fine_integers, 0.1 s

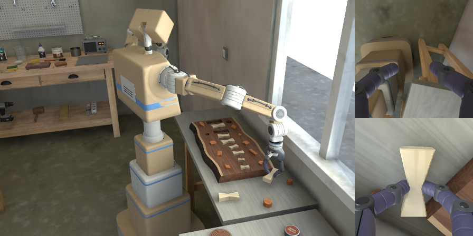R 296 -677 57, 0 0 -100, -29 96 0, 11, tips 0 -12 145, 0 15 146. L 301 399 167, 0 0 -100, 100 -4 0, 40, tips 0 29 146, 0 -28 146. Base. Camera -691 -1562 996, 43 78 -45, 87 -50 -4
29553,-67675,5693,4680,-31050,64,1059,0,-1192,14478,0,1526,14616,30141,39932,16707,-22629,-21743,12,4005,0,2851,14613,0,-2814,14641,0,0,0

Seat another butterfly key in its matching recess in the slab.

29929,-64986,8905,3865,-31152,46,51,0,2266,12058,0,-3520,10481,30146,39946,16705,-22623,-21737,0,3991,0,2820,14617,0,-2759,14666,3,-1,2
